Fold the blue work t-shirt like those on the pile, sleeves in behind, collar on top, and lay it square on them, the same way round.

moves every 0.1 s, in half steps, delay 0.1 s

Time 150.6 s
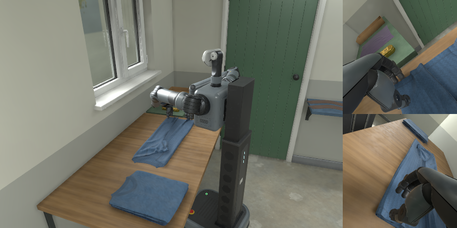C524 R537709700501600500463500407037t517520624i526573624m506573625r485573621e621623715 L491711718500600500465500406037t517480623i526427625m506426625r485427621e479627616

R500508497500498500500
L500500500
hold
hold
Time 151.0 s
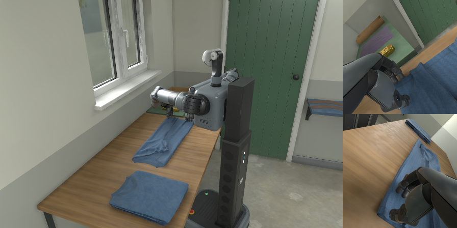C524 R537712700501600500465500406037t517520624i526573624m506573625r485573621e620625715 L491712718500600500465500406037t517480623i526427625m506426625r485427621e479628616

R500502500 L500502500
R500506500 L501506499
R500510500 L501510499
R500514500 L500514500
R500516500 L500516500
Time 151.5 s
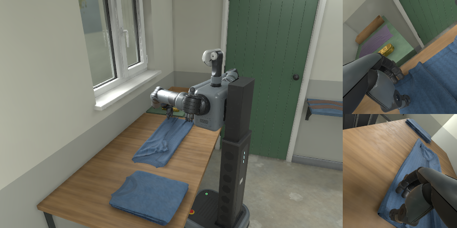C524 R537714700501600500465500406037t517520624i526573624m506573625r485573621e620626715 L491714718500600500465500406037t517480623i526427625m506426625r485427621e479629616

R500516500 L500516500
R499512499 L500512500
R500508497 L500508500
R501504499 L499506499
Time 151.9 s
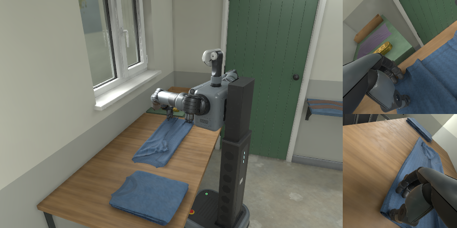C524 R537717700500600500465500406037t517520624i526573624m506573625r485573621e619628716 L491717718500600500465500406037t517480623i526427625m506427625r485427621e480632616

hold
Rt500501500
hold
Rt500503500i500498500m500497500r500497500 Lt500497500i500503500m500503500r500502500
R499504499t500505500i500496500m500495500r500495500 L499506496t500495500i500505500m500505500r500504500
R497504497m500495500 L497506494r500504500
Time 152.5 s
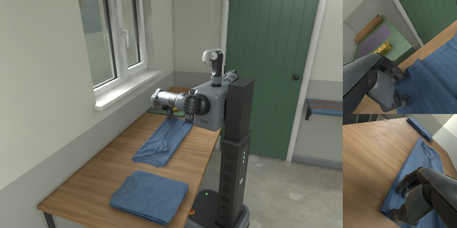C524 R537717699500600500465500406035t517521624i526573624m506572625r485573621e619628716 L491717718500600501465501406036t517480623i526427625m506427625r485427621e480632616

R497504494t500505500i500496500m500495500r500495500 L499506493t500495500i499505500m500505500r500504500
R497504494t500504500i500496500m500495500r500495500 L498506491t500496500i499505500m500505500r500504500
R497504494t500504500i500496500m500495500r500495500 L496506493497500500500t500496500i499506500m500505500r500504500
R497504494t500505500i500496500m500495500r500495500 L497506494t500496500i499506500m500505500r500504500
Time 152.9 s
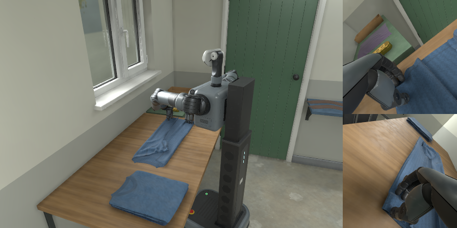C524 R537717698500600500465500406026t517525624i525568624m506566625r486566621e619629716 L490717717500600501465501406025t517475624i525432625m506433624r486433621e478631615

R497504494t500505500i500496501m500494500r500495500 L499506493t500496500i499506500m500505500r500504500
R497504494t500506500i500496501m500494500r500495500 L498506491t500496500i499506500m500505500r500504500
R497504494t500506500i500495500m500494500r500495500 L498506491t500495500i499507499m500505500r500504500
R497504494t500507500i499493500m500494500r500495500 L496506493t500495500i499507499m500505500r500504500
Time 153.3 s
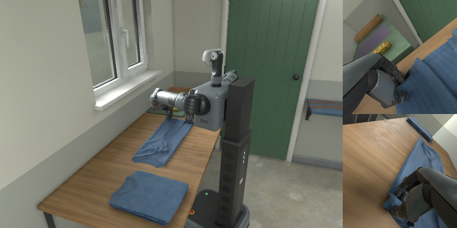C524 R536717697500600500465501406017t517528624i525563625m506561625r486560621e619629716 L490717715500600500465500406015t517471624i525439625m506439624r486437621e478631615

R496504496t500507499i499494499m500494499r500495500 L496506493t500495500i499507499m500505500r500504500
R496504496t501508499i499494499m500494499r500495500 L498506491t500495500i499506500m500505500r500504500
Rt501504499i499493499m500494499r500495500 Lt500494500i499506500m500505500r500504500
R499504499m500494500r500495500 Lt500493499i500501499m500506499r500505500
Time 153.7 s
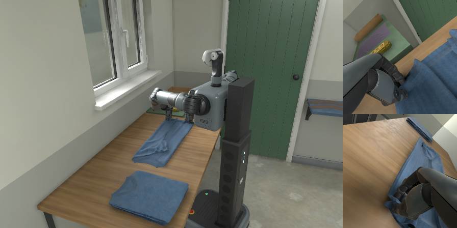C524 R536717696501600500465501406008t516532624i524557625m506555625r487554621e619629716 L490717714500600500465500406007t517467624i524444625m506444625r486442621e477630614

Ri499494500m500494500r500495500 Lt500492499m500506499r500505500
Ri499494499m500494499 Lt500496499m500506499r500505500
Rt501505499i500496499m500498499 Lt501491497i499507498m500503498r501506500
Rt502518495i499492497m500494497 Lt502479492i499514496m500506496
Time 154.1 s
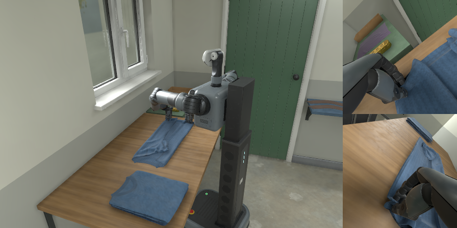C524 R536717696500600500466500406004t516531624i524552625m506551626r487549621e619629716 L490717714500600500465500406004t517466625i524444625m506447626r487448621e477630614

Rt504529489i499486493m500491495 Lt504468486i498520493m500509495
Rt505537484i498481491m500488494 Lt504465484i498520491m500511495
hold
Lt505466484i498520490
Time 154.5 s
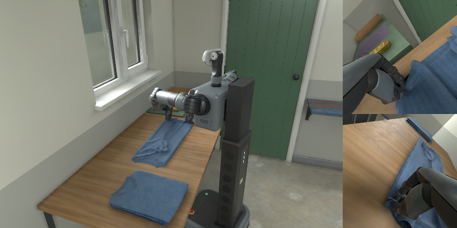C524 R536717696500600500466500406001t516533624i524552625m506551626r487548621e619629716 L489717714500600500465500406001t516464624i524447625m506446626r487452621e477630614

Rm500487493 Lm500512494
Rt505536484i498480491 Lt505466484
hold
R499498501 L500500500
R499490501i498479490m500486493 L499492499
R499476499 L497478497501500499500
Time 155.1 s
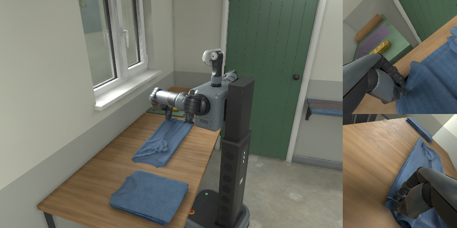C524 R536717696500600500465500406001t516534624i524552625m506552626r487548621e619629716 L490716714500600500465500406000t516463624i524447625m506446626r487452621e476629614

R497464494501500501500 L497462494
R495454486503500500500 L496450487504500499500
R494446479 L492446480
R490448474501500499500r500499500e499472499 L488448473501500499500
